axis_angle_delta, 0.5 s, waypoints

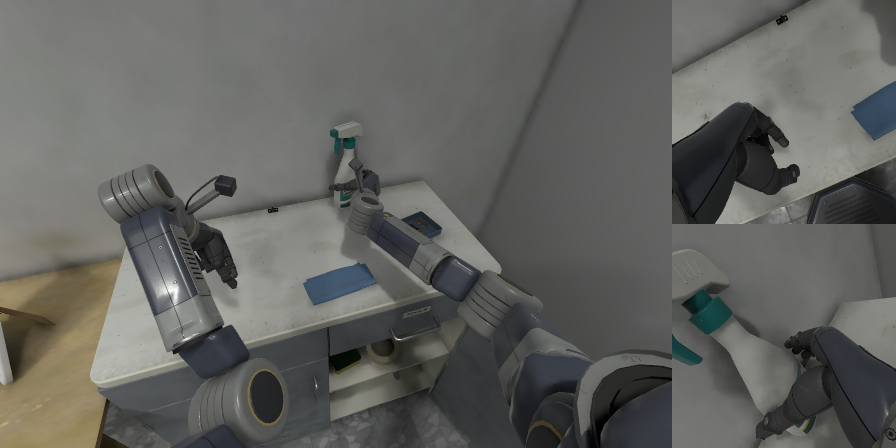R 797 -274 81, 88 30 -38, 32 -95 0, 96, tips 15 -12 123, 21 106 124, 4 106 125, -13 107 121, -28 104 102. L 524 58 103, -40 -27 -87, -91 0 42, 14, tips 15 -26 124, 15 -68 126, 6 -44 74, -10 -40 66, -22 -39 60. Camera 115 -25 571, 71 -22 -67, -29 -96 0

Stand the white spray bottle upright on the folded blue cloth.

right position: 0.6 0.2 -0.2; rotation: 0.14 0.32 -0.94 0.1; gripper: 9.5; thumb: 0.0 0.4 0.1; index: 0.0 -1.0 0.1; middle: 0.0 -0.5 0.0; ring: 0.0 -0.6 0.0; little: 0.0 -0.3 0.2
left position: 0.0 0.0 0.0; thumb: 0.0 0.0 0.0; index: 0.0 0.0 0.0; middle: 0.0 0.0 0.0; ring: 0.0 0.0 0.0; little: 0.0 0.0 0.0
